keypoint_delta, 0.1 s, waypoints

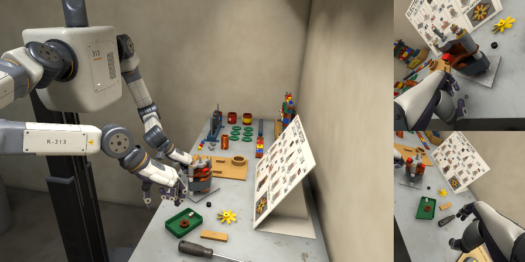R -93 449 580, -3 100 -2, 96 3 28, 54, tips 15 12 124, 24 82 126, 6 81 126, -10 40 66, -21 39 59. L -61 621 958, -1 100 7, -99 0 -11, 11, tips 18 -29 106, 18 -66 108, 6 -44 74, -10 -40 66, -21 -39 59. Base. Camera 644, 0 39 92, 100 1 0

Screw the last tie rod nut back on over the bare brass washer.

R500499500495501498504501501t500500500i500501500m500501500l500500499 L500502500500500501500500499t500500500m500500499r500500499l500500500 B500500500
